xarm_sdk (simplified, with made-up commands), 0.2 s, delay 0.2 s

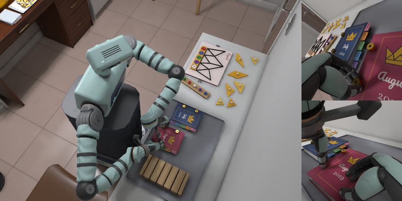R 373 -126 48, -15 69 -71, 97 22 1, 23, tips 13 22 104, 20 57 105, 5 58 105. L 390 -30 46, 0 0 -100, -55 -84 1, 10, tips 11 -27 104, 20 -50 105, 6 -50 105. Base. Camera 546 -639 1438, -18 46 -87, 94 33 -2
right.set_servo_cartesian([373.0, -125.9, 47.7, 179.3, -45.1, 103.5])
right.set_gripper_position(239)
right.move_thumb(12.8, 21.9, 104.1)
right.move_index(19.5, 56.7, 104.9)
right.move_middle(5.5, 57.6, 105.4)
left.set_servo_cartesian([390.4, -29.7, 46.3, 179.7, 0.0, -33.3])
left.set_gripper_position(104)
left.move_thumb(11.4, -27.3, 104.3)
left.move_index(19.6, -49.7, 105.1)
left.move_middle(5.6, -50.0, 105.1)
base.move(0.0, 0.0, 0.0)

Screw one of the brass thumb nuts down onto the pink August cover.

right.set_servo_cartesian([373.1, -125.9, 43.8, 180.0, -45.0, 102.8])
right.set_gripper_position(262)
right.move_thumb(12.5, 22.3, 104.2)
right.move_index(19.5, 56.5, 104.9)
right.move_middle(4.4, 60.8, 107.3)
left.set_servo_cartesian([391.9, -29.7, 47.5, 179.7, -0.1, -33.3])
left.set_gripper_position(153)
left.move_thumb(11.2, -24.4, 104.5)
left.move_index(19.9, -52.2, 105.0)
left.move_middle(5.8, -52.8, 105.5)
base.move(0.1, 0.0, 0.0)
